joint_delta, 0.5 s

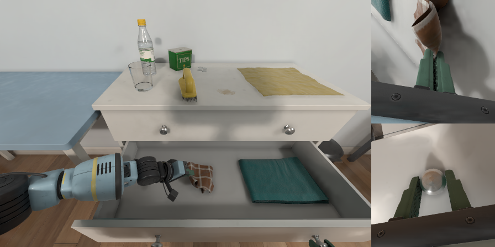R joints 29 93 -65 136 -51 -56 126, 346 -396 570, 82 1 -57, -1 100 1, 34. L joints 103 29 -95 93 56 -25 81, 578 -19 569, 34 -68 -65, 5 70 -71, 3. Torso joints 202. Base. Head 0 40. Camera 263 0 1107, 77 0 -64, 0 -100 0

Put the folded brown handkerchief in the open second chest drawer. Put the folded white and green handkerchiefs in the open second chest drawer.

R500504499499499502504466 L495513493496516524479497
